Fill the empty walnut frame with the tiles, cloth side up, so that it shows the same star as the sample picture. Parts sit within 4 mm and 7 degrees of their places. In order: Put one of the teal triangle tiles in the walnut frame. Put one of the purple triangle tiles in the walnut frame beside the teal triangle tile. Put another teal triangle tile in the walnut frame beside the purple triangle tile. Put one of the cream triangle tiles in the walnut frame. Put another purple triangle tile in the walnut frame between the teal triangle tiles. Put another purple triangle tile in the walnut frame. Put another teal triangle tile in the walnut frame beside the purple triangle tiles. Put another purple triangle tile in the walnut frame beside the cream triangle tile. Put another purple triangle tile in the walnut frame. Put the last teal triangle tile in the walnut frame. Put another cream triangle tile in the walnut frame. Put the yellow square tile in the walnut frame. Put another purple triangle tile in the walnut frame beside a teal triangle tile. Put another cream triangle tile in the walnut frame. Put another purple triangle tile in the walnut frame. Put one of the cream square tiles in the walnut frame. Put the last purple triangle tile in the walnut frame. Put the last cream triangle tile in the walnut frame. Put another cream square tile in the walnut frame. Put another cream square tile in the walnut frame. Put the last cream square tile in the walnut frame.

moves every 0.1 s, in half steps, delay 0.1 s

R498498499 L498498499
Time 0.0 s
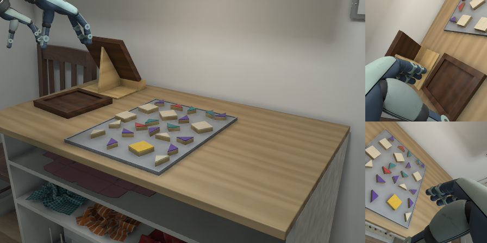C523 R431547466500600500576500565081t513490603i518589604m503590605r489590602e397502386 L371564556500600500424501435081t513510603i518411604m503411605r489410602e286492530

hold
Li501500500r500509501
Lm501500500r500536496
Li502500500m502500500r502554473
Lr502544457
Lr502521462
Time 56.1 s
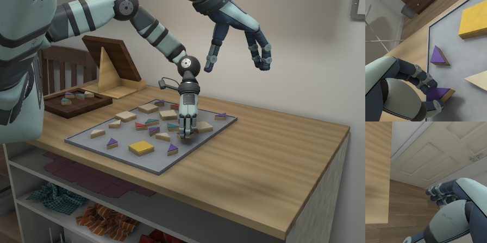C523 R522547413500600500596500529081t513490603i518589604m503590605r489590602e459502354 L500620504500600499500501600017t513477604i520448605m505446605r492466551e456530519

L479476517500470500500
L457482534500454500500
L436484550500444500500
L419484564500438500500
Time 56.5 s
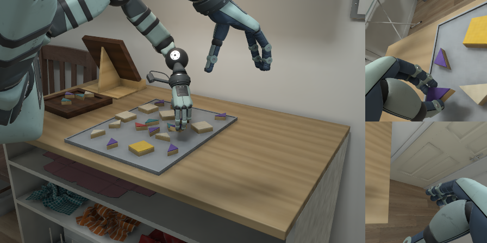C523 R522547413500600500596500529081t513490603i518589604m503590605r489590602e459502354 L494616509500600500475500597017t513477604i520448605m505446605r492465551e452520518

L408488574500436500500t501494499
L403490576500436500500r500500499
L399492577499436502500
L398494579499438502500i499504499
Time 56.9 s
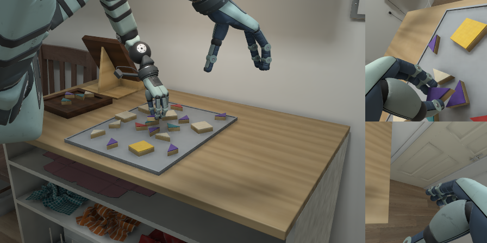C523 R522547414500600500596500529081t513490603i518589604m503590605r489590602e459502354 L475613525501600500433501574017t513476604i520447605m505446605r492465551e442508524

L399496577500442500500
L399496577500442500500
L399496577500442500500t501495499i499503499m500502500
L398498579502440501500
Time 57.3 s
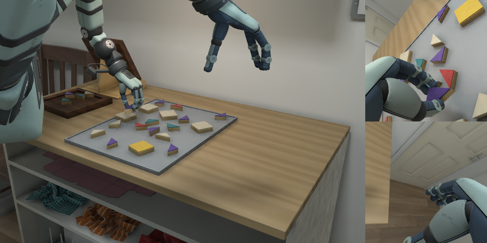C523 R522547414500600500596500529081t513490603i518589604m503590605r489590602e459502354 L454612542501600500408501539017t513477604i520448605m505446605r492465550e428503535

L399500577501440502500
L396500579499440502500e441504537
L397500577500440500500
L399502575502438501500
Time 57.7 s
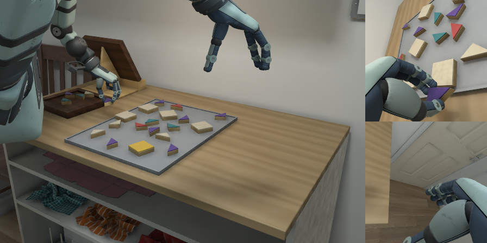C523 R522547414500600500596500529081t513490603i518589604m503590605r489590602e459502354 L433612559500600500400500495017t513477604i520447605m505446605r492465550e414502544

L399504575500436500500
L402506572500436500500
L411508564502438501500
L429510552501442502500
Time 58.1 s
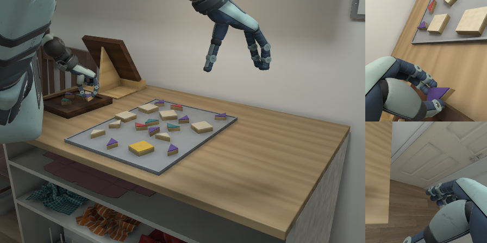C523 R521547414500600500596500529081t513490603i518589604m503590605r489590602e459502354 L412613575501600500413501451017t513477604i520447605m505446605r492465550e402505550

L447510539500450500500
L466508524502462501500t500495499
L480508511502472501500r500500501
hold
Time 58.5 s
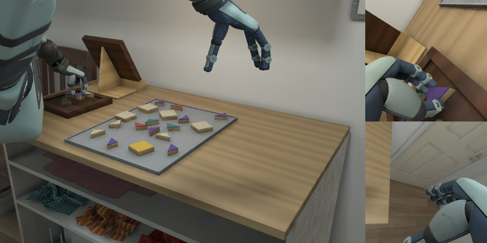C523 R522547414500600500596500529081t513490603i518589604m503590605r489590602e459502354 L403616583501600500434501425017t513477604i520447605m505446605r492465550e399507553

L498502499500496500500
hold
L498498499
hold
L498504499498500499500
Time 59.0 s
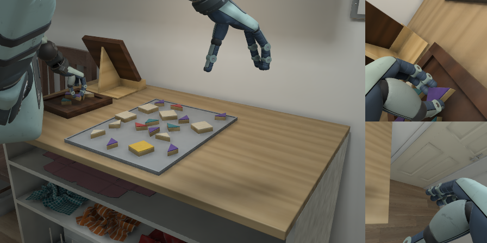C523 R522547414500600500596500529081t513490603i518589604m503590605r489590602e459502354 L402616583501600500437501422017t513477604i520447605m505446605r492465551e400507553

L499510498497500497500
L499512498
L498512499
L498514499
